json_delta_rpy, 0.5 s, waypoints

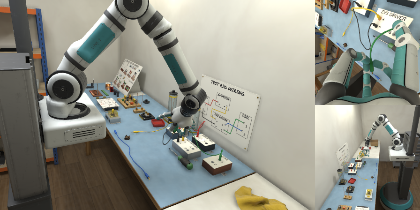R 523 -35 187, 10 57 -81, -50 -68 -54, 5, tips 0 -2 131, 89 -29 145, 13 16 130, -6 5 131, -89 -29 145. Base. Camera -39 -802 665, 47 80 -36, 87 -48 7

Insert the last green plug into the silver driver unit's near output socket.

{"arm": {"position": {"x": 73.3, "y": 23.4, "z": -16.0}, "rotation": {"roll": 9.9, "pitch": -20.5, "yaw": 17.4}, "grip": 0.01, "thumb": {"thumb_x": 0.0, "thumb_y": 11.7, "thumb_z": -11.9}, "index": {"index_x": 0.1, "index_y": -0.1, "index_z": -0.1}, "middle": {"middle_x": -6.5, "middle_y": -7.0, "middle_z": -5.5}, "ring": {"ring_x": 9.3, "ring_y": -9.7, "ring_z": -9.8}, "little": {"little_x": 0.1, "little_y": -0.1, "little_z": 0.1}}}
